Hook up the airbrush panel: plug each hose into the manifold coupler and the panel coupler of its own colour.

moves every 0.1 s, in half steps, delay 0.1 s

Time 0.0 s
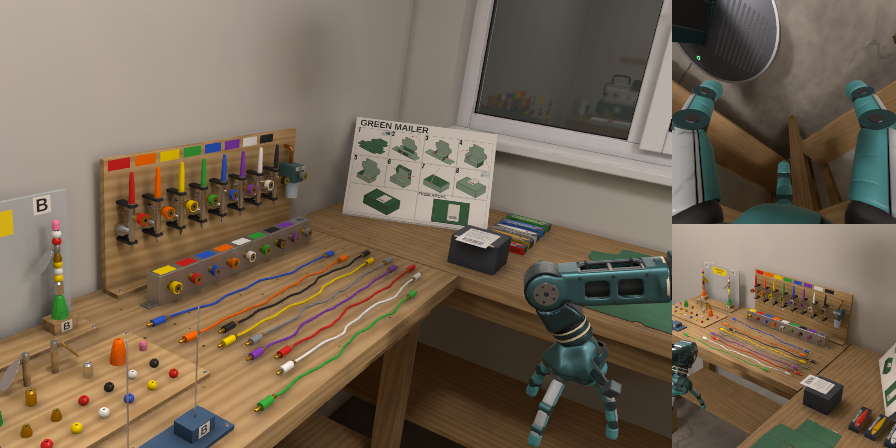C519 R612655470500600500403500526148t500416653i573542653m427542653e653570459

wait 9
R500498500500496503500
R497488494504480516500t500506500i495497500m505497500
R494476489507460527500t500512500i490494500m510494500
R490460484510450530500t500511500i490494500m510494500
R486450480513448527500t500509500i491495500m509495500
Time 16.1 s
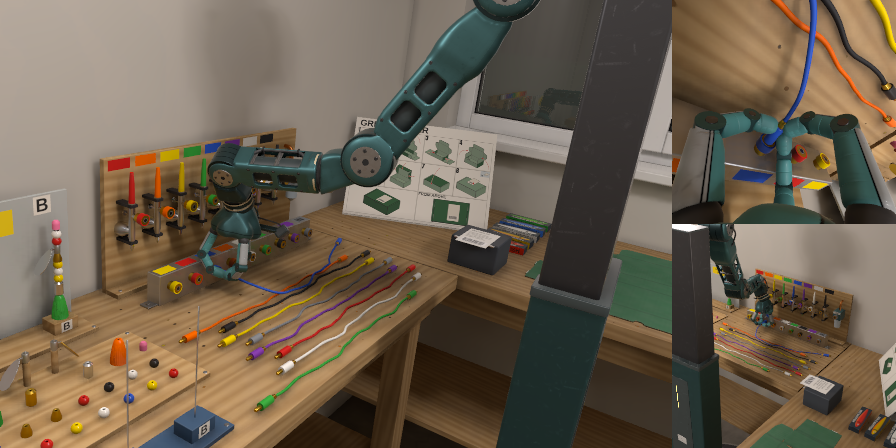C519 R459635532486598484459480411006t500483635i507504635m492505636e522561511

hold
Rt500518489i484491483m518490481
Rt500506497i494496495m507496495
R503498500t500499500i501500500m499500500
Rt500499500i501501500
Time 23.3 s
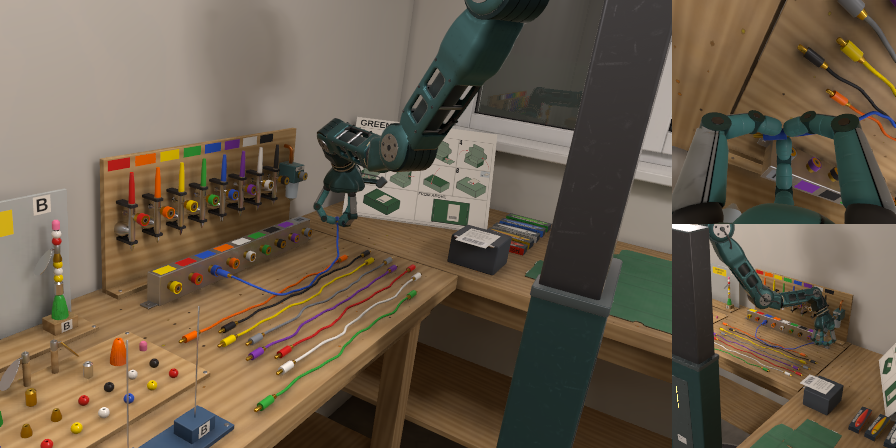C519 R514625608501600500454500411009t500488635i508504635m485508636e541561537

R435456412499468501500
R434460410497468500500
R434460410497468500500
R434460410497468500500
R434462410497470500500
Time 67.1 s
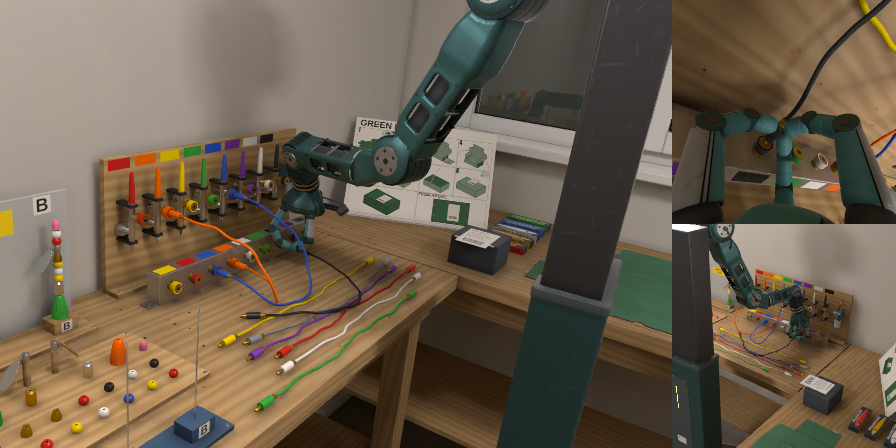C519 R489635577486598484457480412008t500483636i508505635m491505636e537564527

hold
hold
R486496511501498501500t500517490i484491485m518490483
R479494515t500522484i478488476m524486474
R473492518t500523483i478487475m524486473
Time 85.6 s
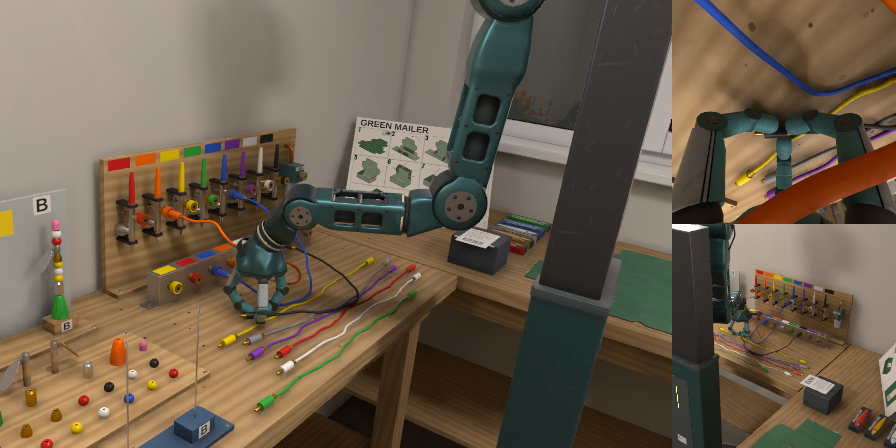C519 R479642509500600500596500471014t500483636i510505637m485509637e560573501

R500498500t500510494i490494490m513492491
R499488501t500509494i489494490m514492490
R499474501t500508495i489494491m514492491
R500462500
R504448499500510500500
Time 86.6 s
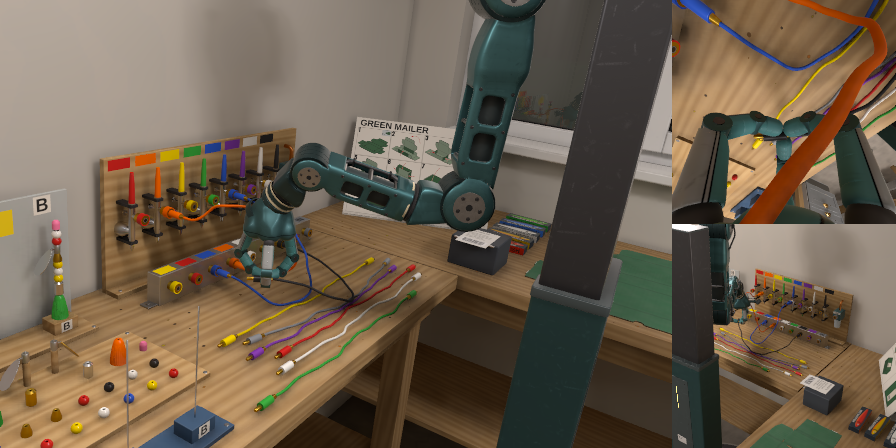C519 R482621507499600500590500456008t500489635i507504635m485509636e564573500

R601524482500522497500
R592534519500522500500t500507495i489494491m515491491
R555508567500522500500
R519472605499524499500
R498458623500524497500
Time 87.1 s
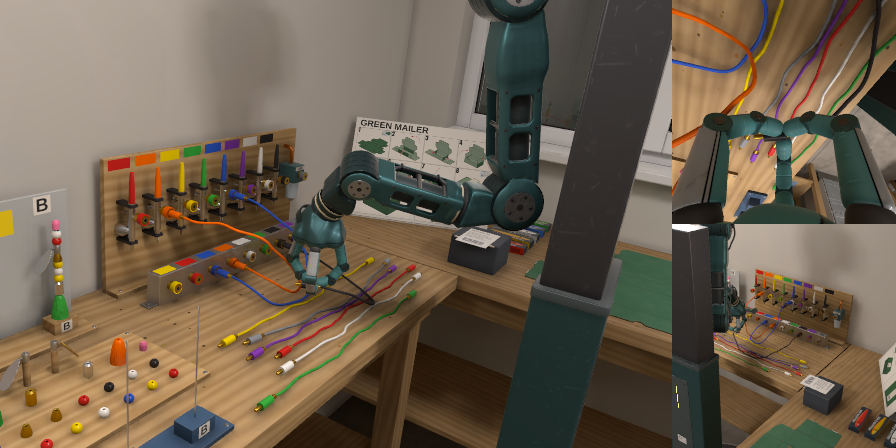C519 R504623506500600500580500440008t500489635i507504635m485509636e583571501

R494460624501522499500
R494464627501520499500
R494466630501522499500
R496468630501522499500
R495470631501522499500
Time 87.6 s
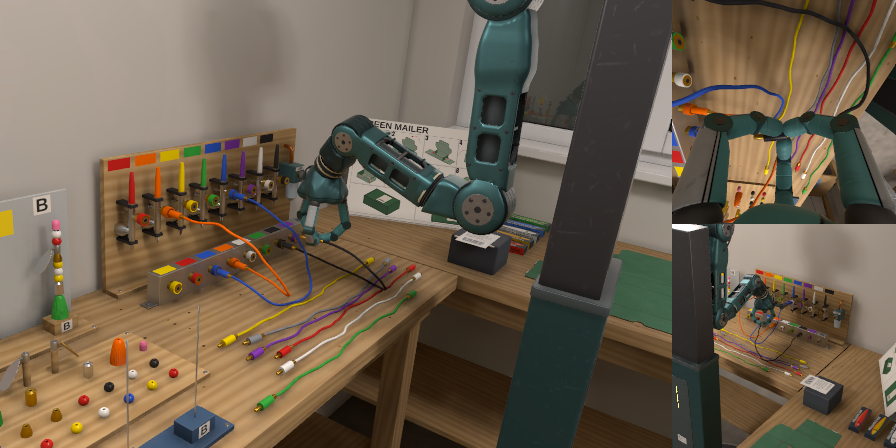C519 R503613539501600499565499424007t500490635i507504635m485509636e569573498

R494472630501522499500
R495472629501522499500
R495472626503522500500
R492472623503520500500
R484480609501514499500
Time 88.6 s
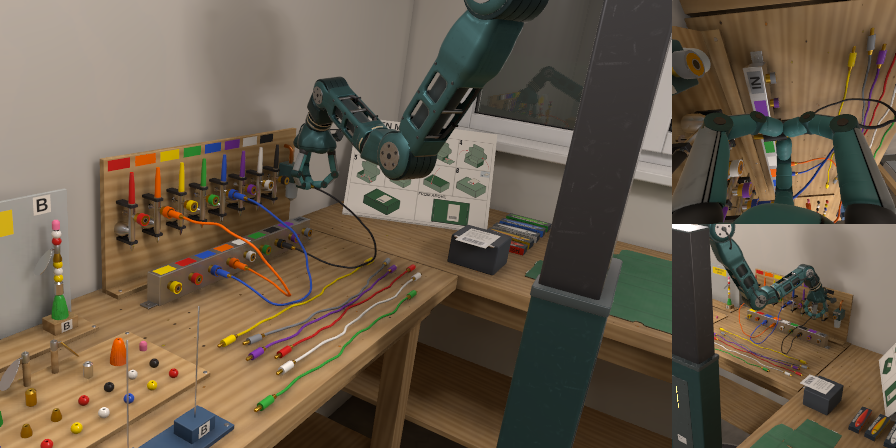C519 R495603600502600498540498408007t500490635i507504635m485509636e540562534

R487502507
R493500504
hold
hold
hold
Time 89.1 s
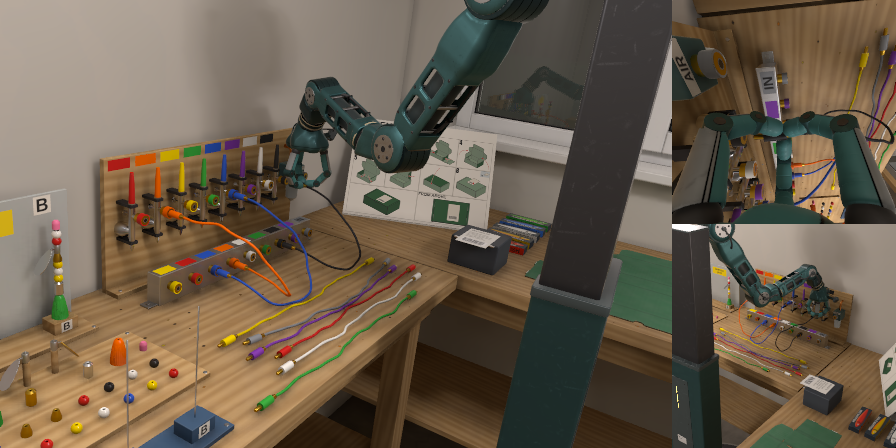C519 R492603602501600499540498408007t500490635i507504635m485509636e537560536

R496502504499500499500
R490502507
R484500510
R484500510
R484500510
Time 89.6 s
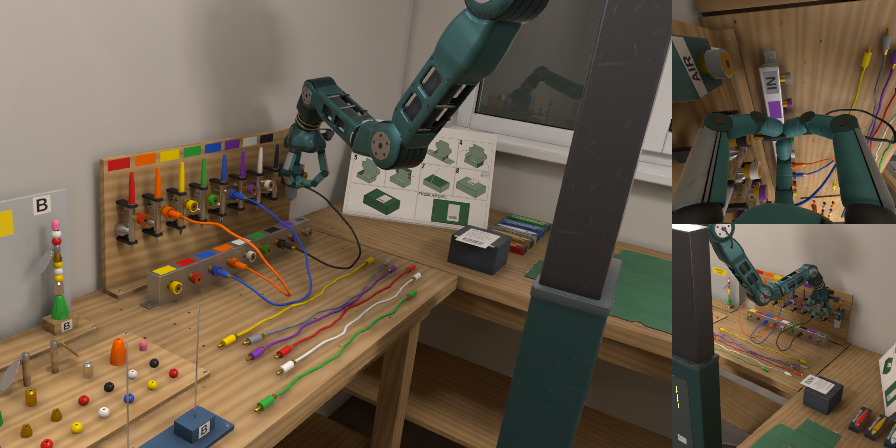C519 R490604603502600498540498408007t500490635i507504635m485509636e536559537

R484498510
R484498507
hold
R490500504500500500500
hold
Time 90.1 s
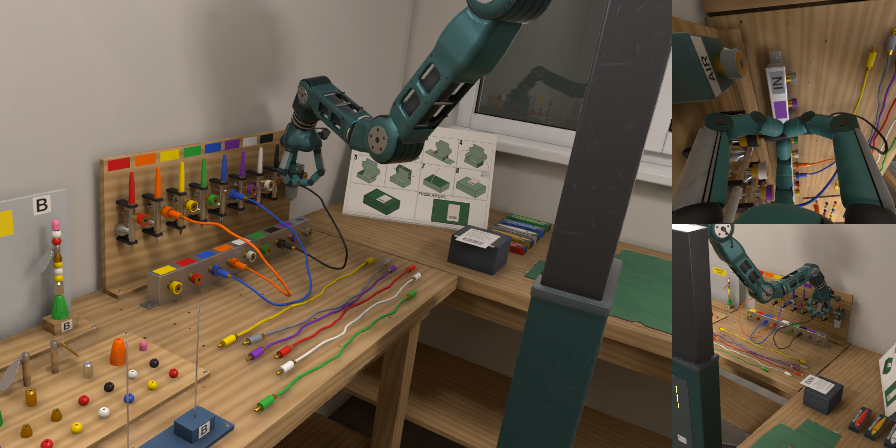C519 R488604604502600498540497408007t500490635i507504636m485509636e534557539

hold
R484496507
R479496513t500512491i483491483m522487483
R473496515501502501500t500517485i477487474m528484474
R469494517i477487473m529483473
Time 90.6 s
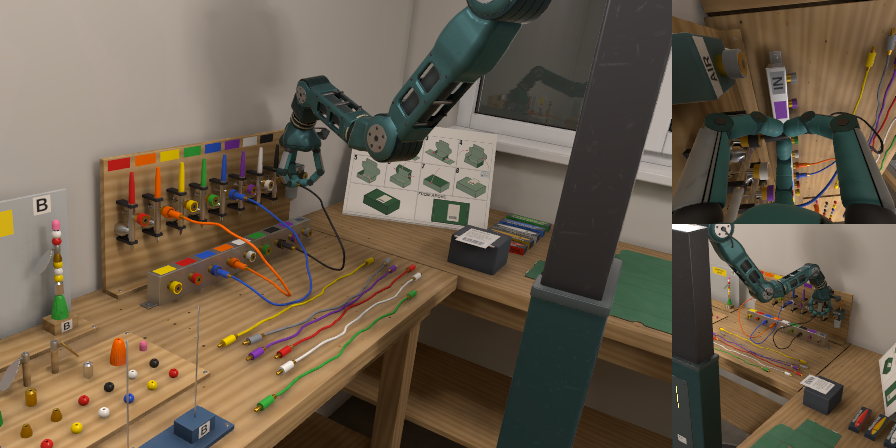C519 R488604605503600498540496408007t500490635i507504636m485509636e533556540

R463494520
R460492522t500516484
R466494520
hold
hold
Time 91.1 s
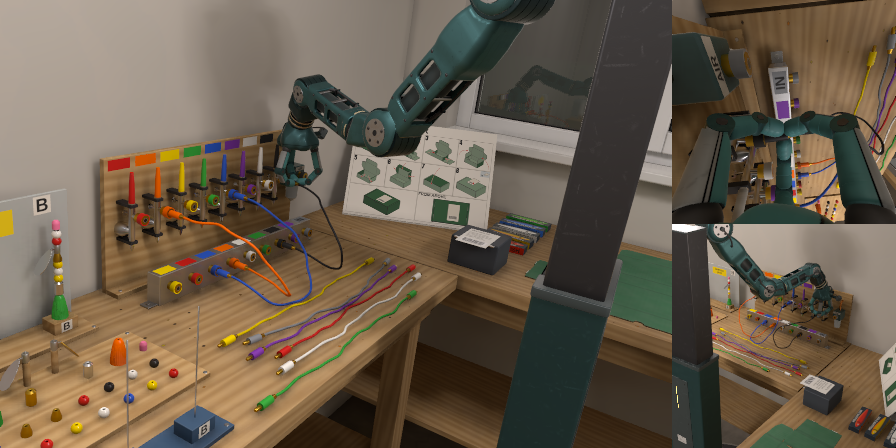C519 R487604605504600497539496408006t500491635i507504635m485509636e531555541

R477496511
R487498507503498503500
R494500503
R499500499
R500500497
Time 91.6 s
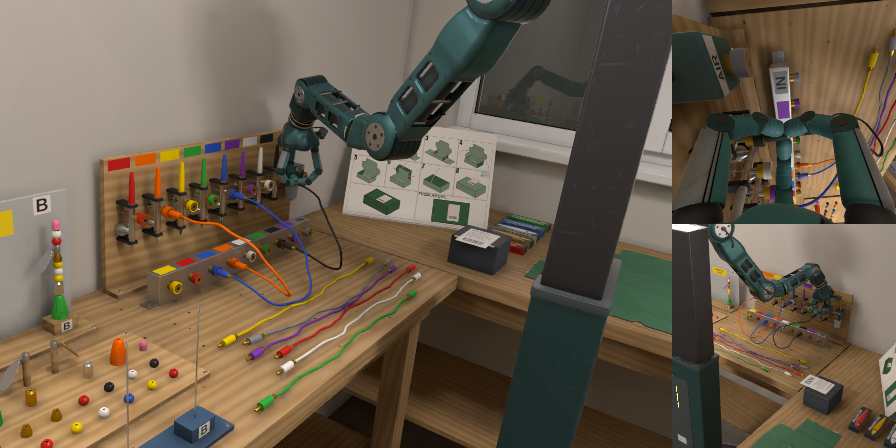C519 R487604605503600498540497408006t500491635i507504635m485509636e533556540

R501500496
R503500494
hold
hold
R501500496t500512489i482490482m523486482
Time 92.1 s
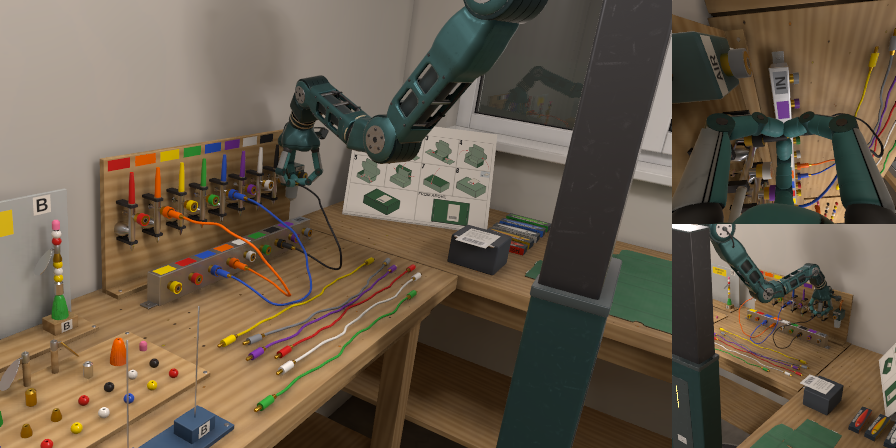C519 R487604605503600498540497408006t500491635i506504635m485509636e534557539

Rt500505496i493496494m509495495
Rt500499500i501500500m501500500
R503500497t500499500m500500501
R503498497t500498500i502501500m499500500
R504494496t500498500i502501500m499501500
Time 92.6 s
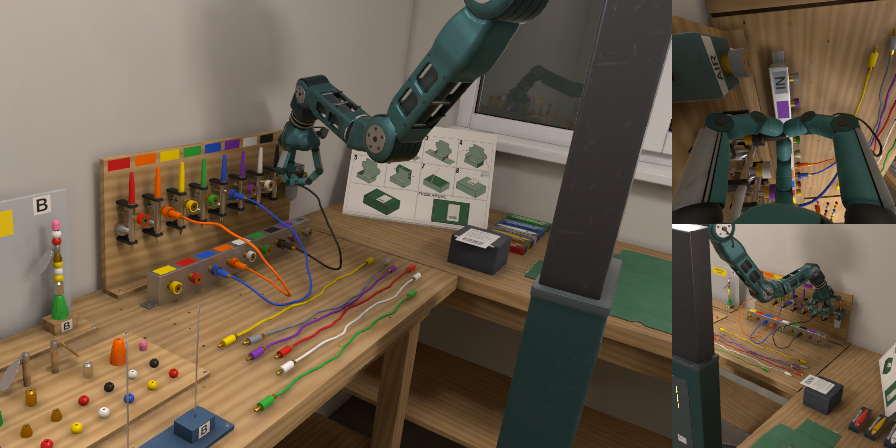C519 R487603605503600498540497408009t500490636i507504636m483510637e533557539

R513484490t500493499i507504499m496502499
R526476483t500486501i514508500m491505500
R541474473500502500500t500489501i512507501m493504500
R553476462499504501500i507504501m497502500
R547484437499500501500t500499500m502499500
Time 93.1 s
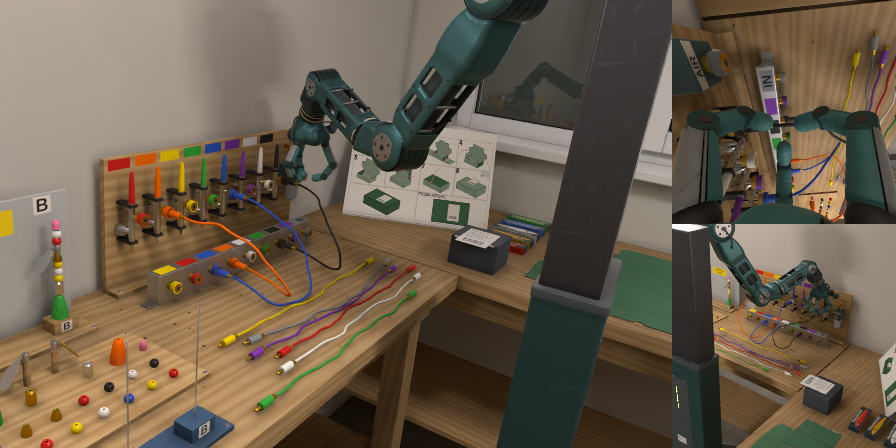C519 R494598600502600498539498408033t500476637i520511636m476514636e537560536

R530492411497494500500m504498500
R502496391497486500500
R481498384497480500500
R470500381497480500500
R467500381497482500500
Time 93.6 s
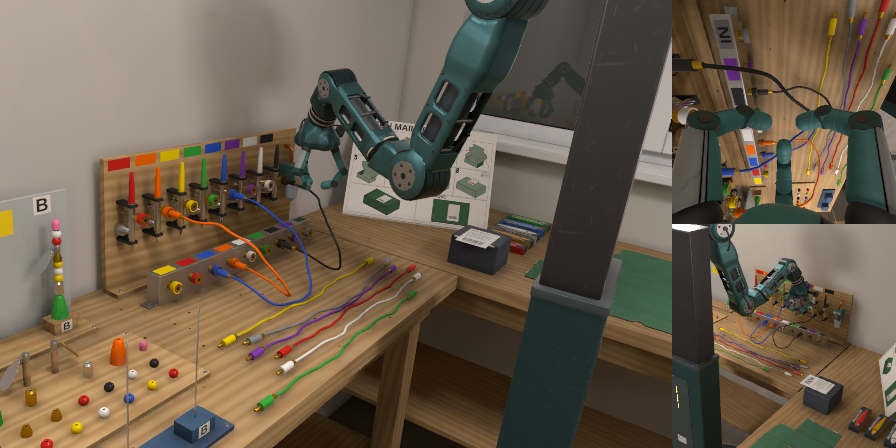C519 R498596578501600498547497412031t500476636i520512636m479512636e546568521

R467498381497480503500
R468498382497480503500
R468498382496480501500
R468498382496482501500
R468498382497482503500
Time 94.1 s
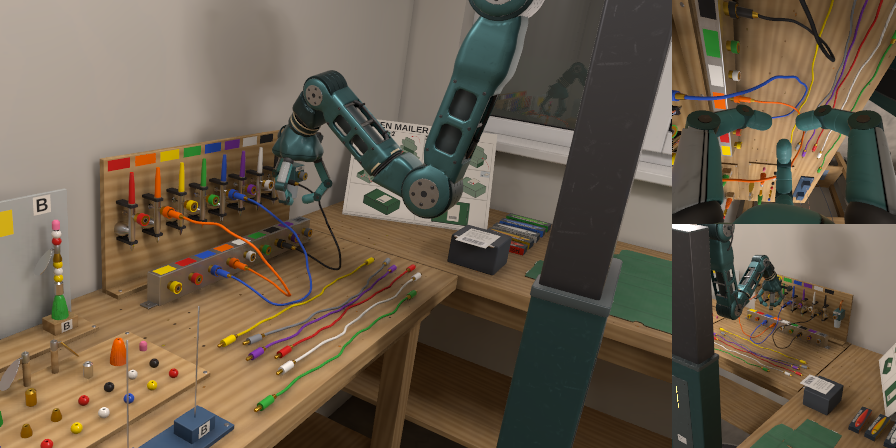C519 R489596545501600497562497422031t500476636i520512636m479512636e550571508

R468500382497480503500
R468502382499480501500
R468508382499482501500
R470524387496480501500
R472544395496480501500
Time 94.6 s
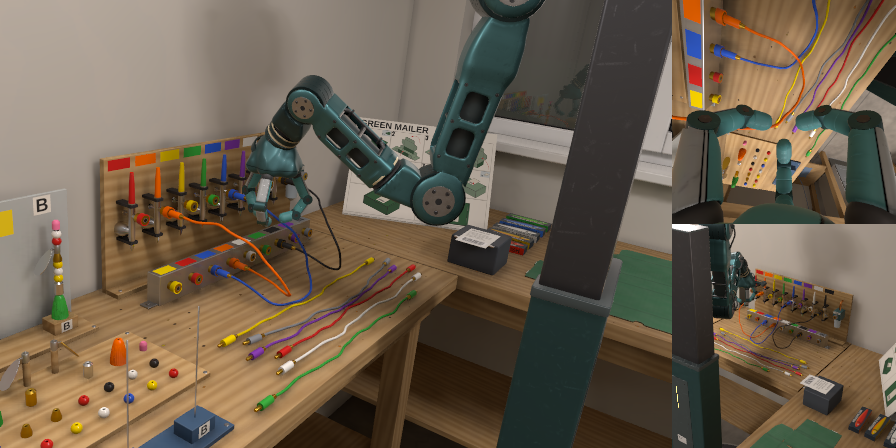C519 R480597510500600496576498435031t500476636i520512636m479512636e551572501

R475568409497480503500
R479586422497482503500
R483592435497482503500
R485588445497480503500
R486578455497478506500
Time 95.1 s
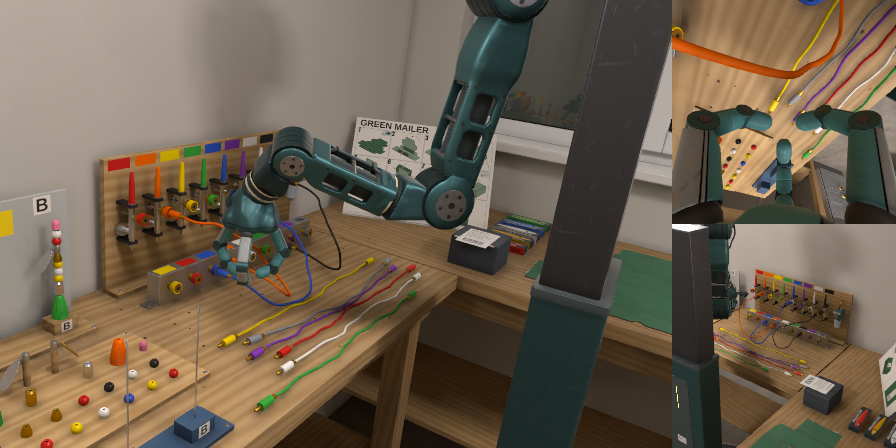C519 R474617488499600494587498450031t500476636i520512636m479512636e553572498

R487564465497478506500
R492548474499478504500
R494532483499480504500
R497520491499488501500
R500510497
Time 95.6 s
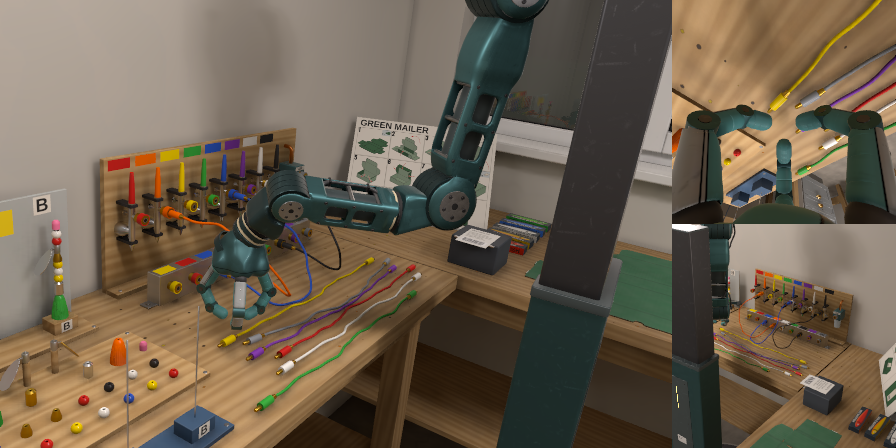C519 R472631480497600493595500468031t500476636i520512636m479512636e553572497

hold
hold
hold
R499514513
R498528521500498500500
R498536518500496500500
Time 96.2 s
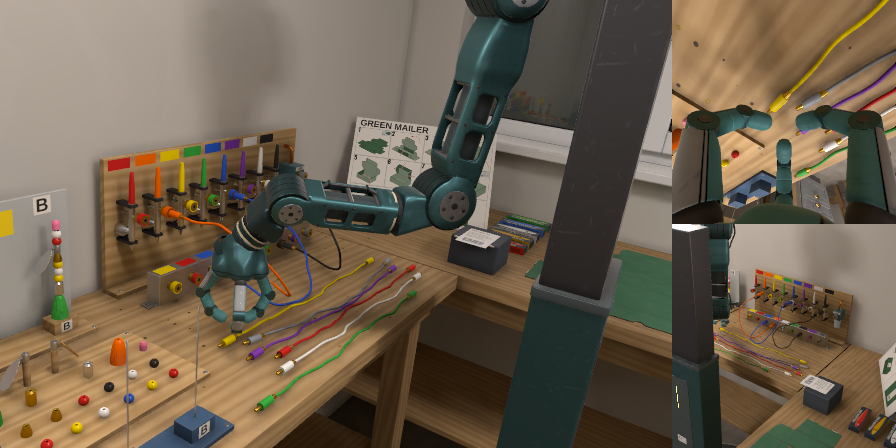C519 R472632481498600493595500468031t500476636i520512636m479512636e553572497

R499538513
R499532507
R499522501
R500512500
R500506500
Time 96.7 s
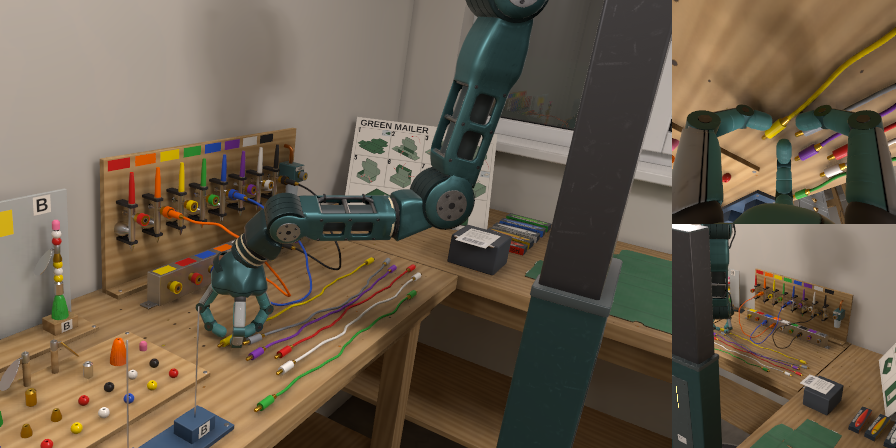C519 R471641484498600492595500470031t500476636i520512636m479512636e553572498

hold
R500502500
hold
hold
Rt500502500i498499500m502499500
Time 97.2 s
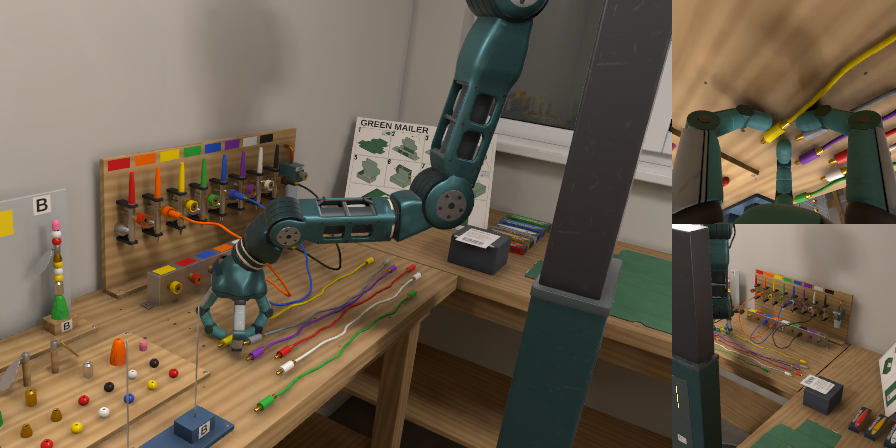C519 R471642484498600493595500470031t500476636i520512636m479512636e553572498

Rt500504500i496498500m504498500
Rt500504500m504498500
Rt500504500i496498500m504498500
Rt500504500i496498500m504498500
Ri496498500m504498500
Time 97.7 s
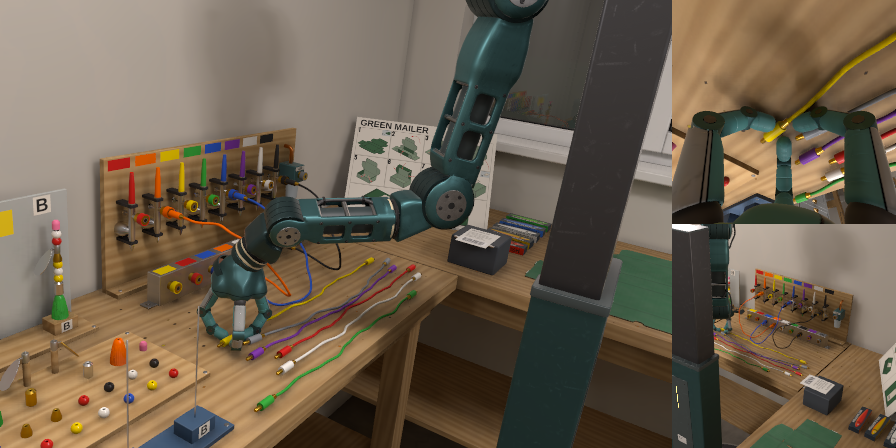C519 R471642484498600493595500470023t500480636i517510636m483510636e552572498

Rt500504500i496498500m504497500
Rt500499500i496498500m504497500
Ri495497500m500500499
Rm499500499
R500500500t500501499i499500499m501500499
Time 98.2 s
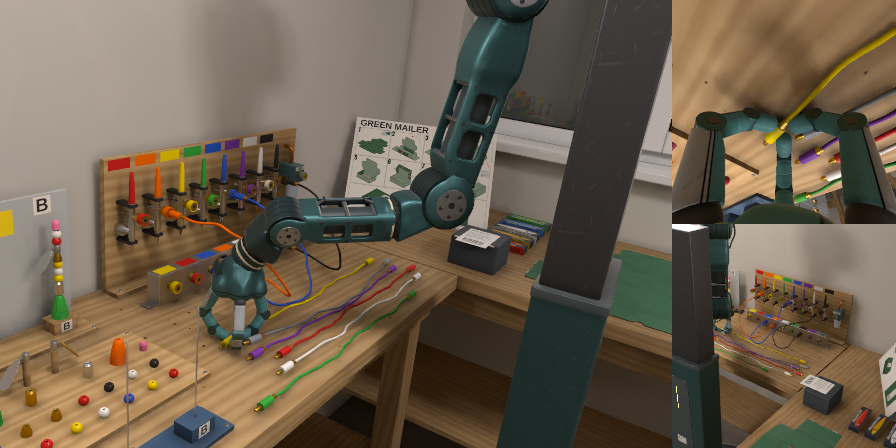C519 R472642484498600493595500470015t500482637i512507637m488507637e553572498

Rt500505497i496498496m506497497
Rt500508495i491495492m511494493
Rt500510494i488493491m513492491
Rt500510494
hold
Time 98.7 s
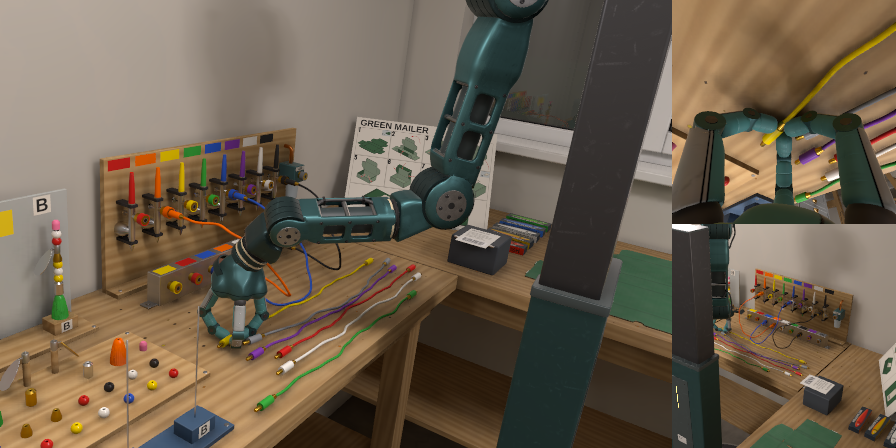C519 R472642484498600493595500470009t500482636i508505634m490506635e553572498

R500502500t500511494m511494491
R500504500
R500504500
R500496500
R500484500
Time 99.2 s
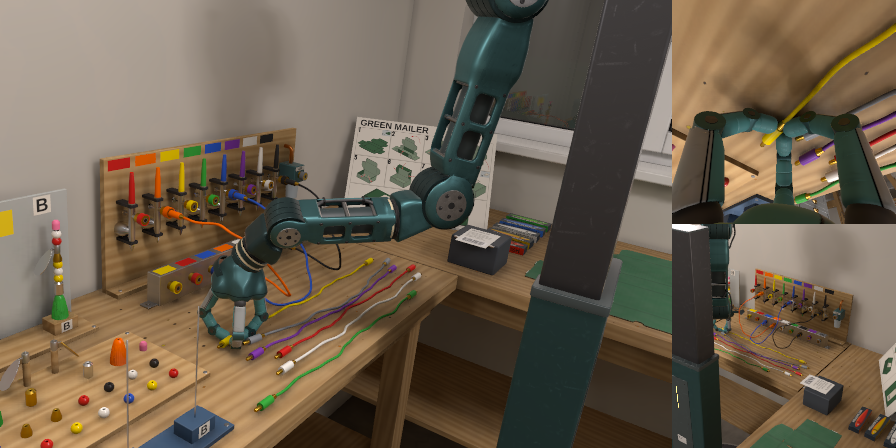C519 R472642484498600493595500470008t500483636i507504635m491505636e552572498

R500470500
R499464501
R496462504
R490462507
R479472513
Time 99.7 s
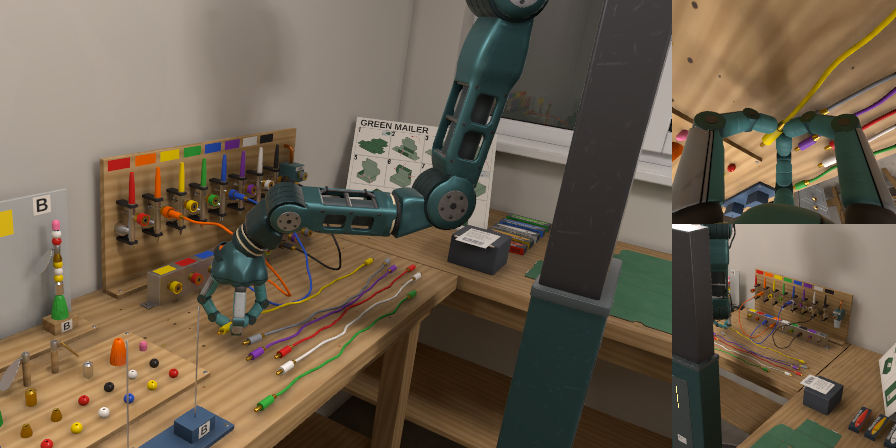C519 R471636484498600493595500470008t500483636i507504635m491505636e553572498

R470484518500504500500
R469492520497524500500
R473496521494544500500
R477496522493554501500
R481494524494558500500
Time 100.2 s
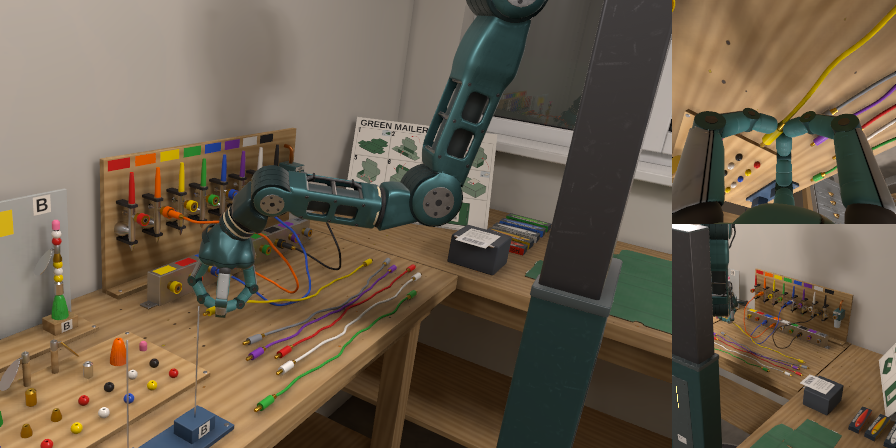C519 R464631489496600491589499455008t500483636i507504635m491505636e547571497

R486490525493558499500
R487490527492558497500
R486492528492556497500
R483496528492556497500
R483502525490556496500
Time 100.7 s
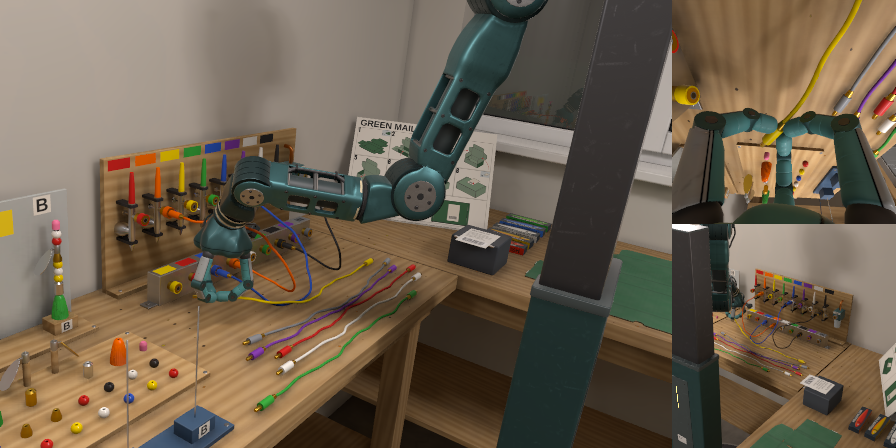C519 R460629495491599486553493415008t500483636i507504635m491505636e540569497

R480506523489556497500
R477510520489556497500
R477512520489556494500
R477514517487556493500
R479516515487556493500
